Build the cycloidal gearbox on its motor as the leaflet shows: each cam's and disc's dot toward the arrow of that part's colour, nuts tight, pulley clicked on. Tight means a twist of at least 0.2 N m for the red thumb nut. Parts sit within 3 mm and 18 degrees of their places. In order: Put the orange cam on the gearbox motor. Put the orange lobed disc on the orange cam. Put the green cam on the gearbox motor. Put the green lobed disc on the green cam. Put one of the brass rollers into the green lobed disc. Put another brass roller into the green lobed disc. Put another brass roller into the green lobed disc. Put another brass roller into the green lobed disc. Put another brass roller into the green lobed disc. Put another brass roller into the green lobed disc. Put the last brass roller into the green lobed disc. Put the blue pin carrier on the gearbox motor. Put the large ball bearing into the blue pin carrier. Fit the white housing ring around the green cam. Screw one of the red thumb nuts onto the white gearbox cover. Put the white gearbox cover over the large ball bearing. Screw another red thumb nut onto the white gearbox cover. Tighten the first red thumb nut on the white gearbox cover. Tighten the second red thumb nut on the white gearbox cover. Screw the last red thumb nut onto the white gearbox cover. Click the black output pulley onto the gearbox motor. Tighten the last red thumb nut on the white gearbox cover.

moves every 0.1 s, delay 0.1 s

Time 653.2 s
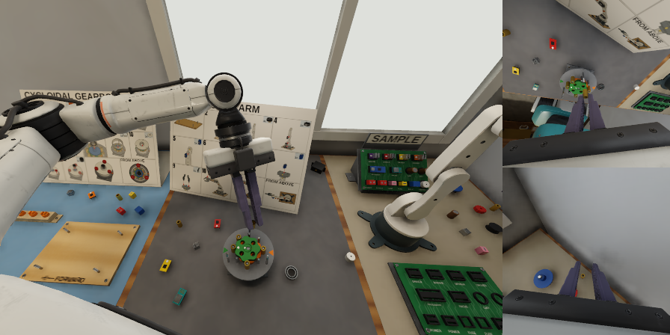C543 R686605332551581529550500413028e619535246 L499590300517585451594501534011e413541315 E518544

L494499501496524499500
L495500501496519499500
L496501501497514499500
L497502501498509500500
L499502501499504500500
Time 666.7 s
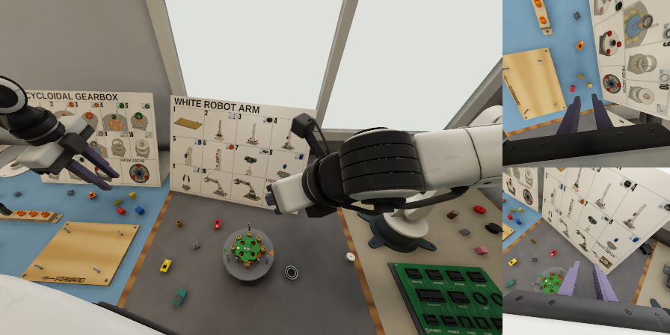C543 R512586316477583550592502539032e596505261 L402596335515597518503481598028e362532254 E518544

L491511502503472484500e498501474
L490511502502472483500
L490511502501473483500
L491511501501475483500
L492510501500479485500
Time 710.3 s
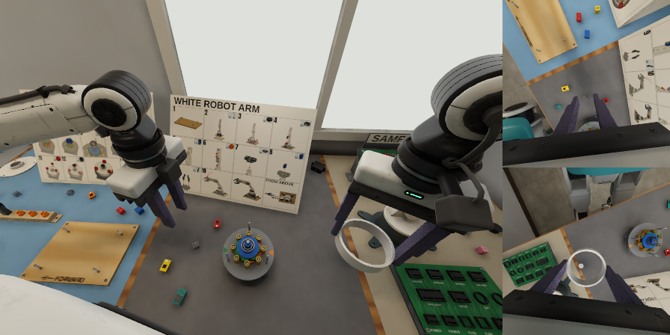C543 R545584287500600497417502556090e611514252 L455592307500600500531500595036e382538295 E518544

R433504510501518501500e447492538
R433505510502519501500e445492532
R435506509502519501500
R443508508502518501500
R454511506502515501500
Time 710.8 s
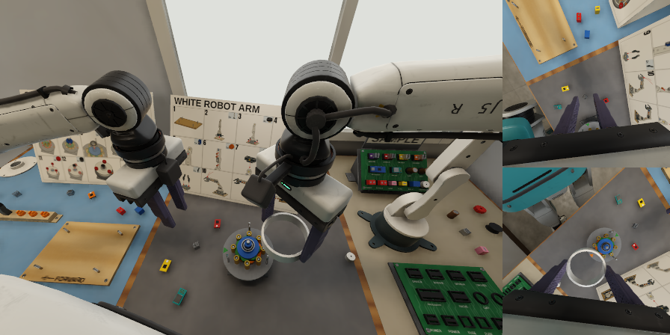C543 R511586292501600498440502580090e581509272 L455592307500600500531500595036e382538295 E518544

R469514504501510501500
R483514503500506501500
R493508502
hold
R499500500
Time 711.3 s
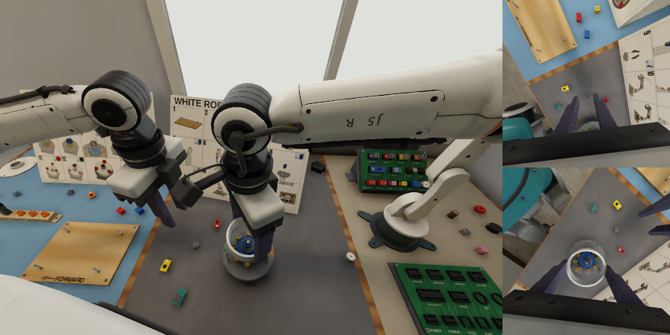C543 R496592294500600500455501589090e568511276 L455592307500600500531500595036e382538295 E518544

hold
hold
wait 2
R499506499
R499511499501500501500
R499511499
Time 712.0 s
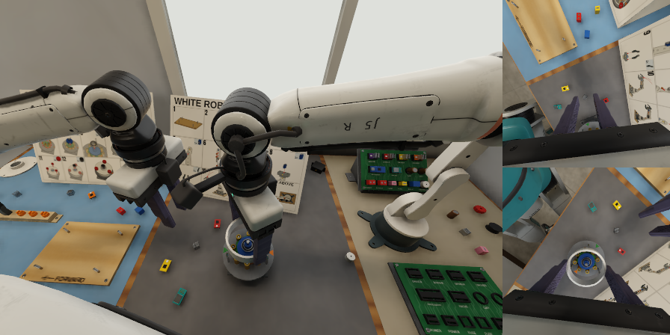C543 R496594294500600500454500589090e568511277 L455592307500600500531500595036e382538295 E518544

R500510500500500500500
R500510500
R500510500
R500511500
R500512500
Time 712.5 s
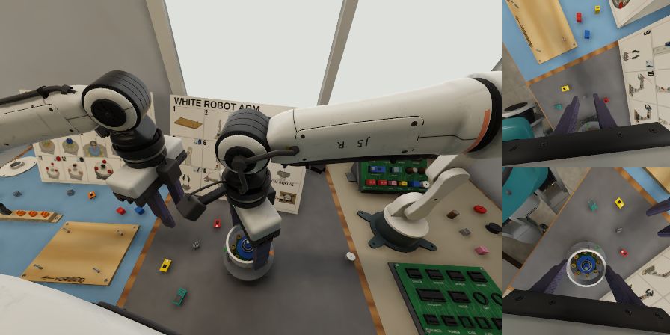C543 R496600294499600500455500589090e567514278 L455592307500600500531500595036e382538295 E518544

R500512500
R500512500
R500512500
R500510499
R500506500
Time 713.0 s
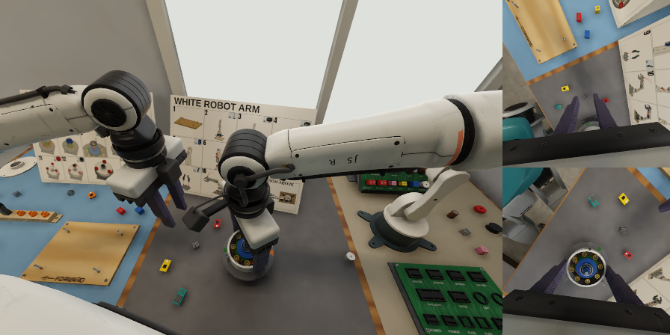C543 R496606294500600500454500589090e567518279 L455592307500600500531500595036e382538295 E518544

R500502500
hold
hold
R500502500500500500510
R500502500500500500507
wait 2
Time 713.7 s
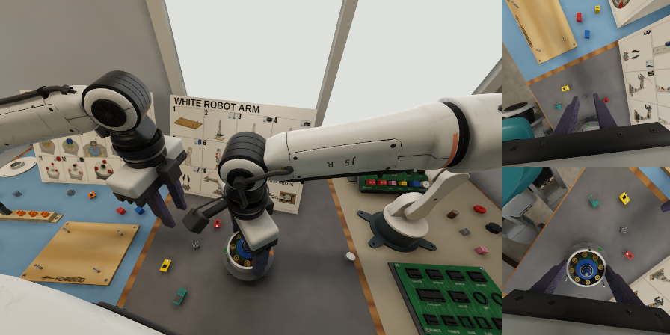C543 R496607294500600500454500589091e566518279 L455592307500600500531500595036e382538295 E518544

hold
hold
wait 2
R500492501
R500483500
R500475500
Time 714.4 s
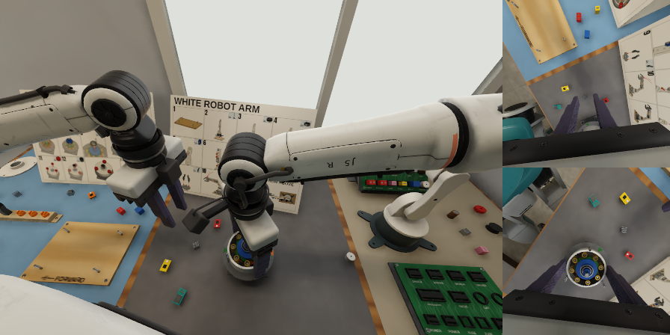C543 R496606294500600500454500589097e566518279 L455592307500600500531500595036e382538295 E518544

R502472499500499500460
R510475497500497499460
R520482493500494498460e516486492
R535488489499489497500e526489489
R548492485498485495500e536493486
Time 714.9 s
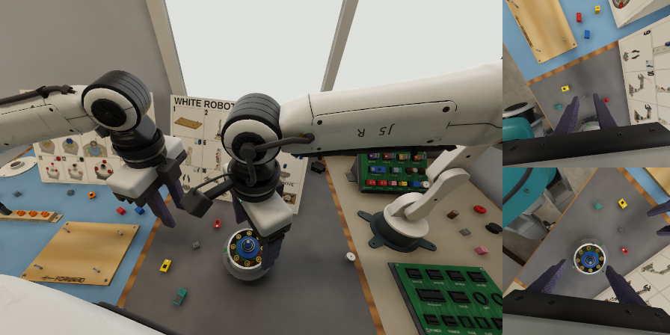C543 R500593293501600500450500587097e571511276 L455592307500600500531500595036e382538295 E518544

R558496482497483494460e542497482
R563499482497483494500e545499477
R565501483497483494500e545500473
R565501484497484494500
R565502485496487493500
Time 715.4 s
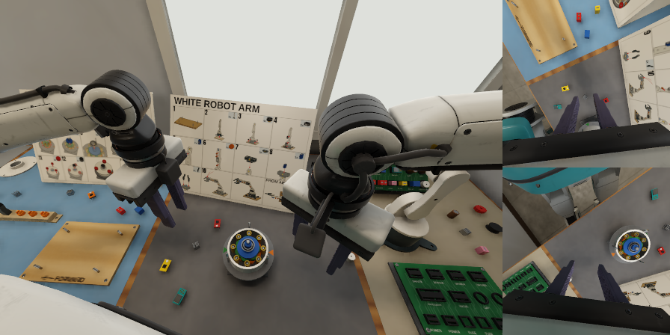C543 R531591284510599499426508567057e595509264 L455592307500600500531500595036e382538295 E518544

R566504487496489493500
R566504489496492494500
R567503492497494494500e534509457
R567503495498497494500e529508456
R567503498499501495500e523509457
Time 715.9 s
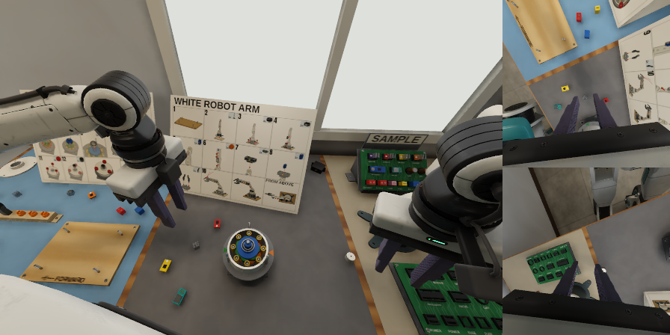C543 R567592277520598496416519551041e617514242 L455592307500600500531500595036e382538295 E518544

R567503501499504495500
R567503503500506494500
R568503505501508494500
R568502507502510494500
R567502509502511493500
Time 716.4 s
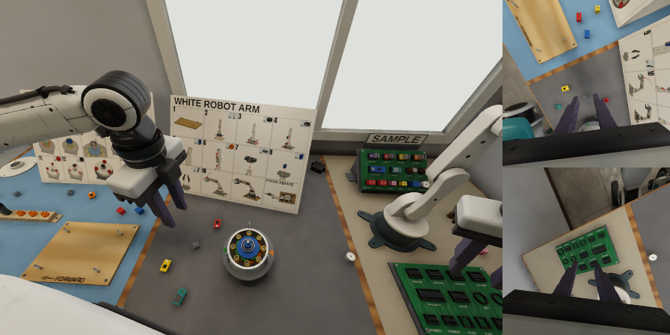C543 R603594277527596494422526557041e628520221 L455592307500600500531500595036e382538295 E518544

R567503511503511493500e502503491
R566503516504512493500
R564502522506513493500
R560502531508513493500
R555501539510513493500
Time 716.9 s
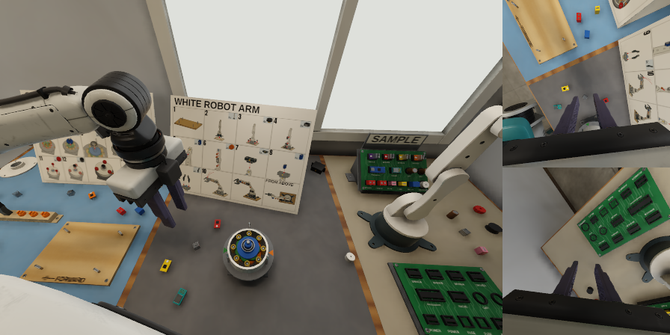C543 R639596285535593492439529574041e629523217 L455593307500600500531500595036e382538295 E518544

R548501547512513494500
R542501554514513495500
R536504558515513496500
R531508559516513496500
R524513552514510497500
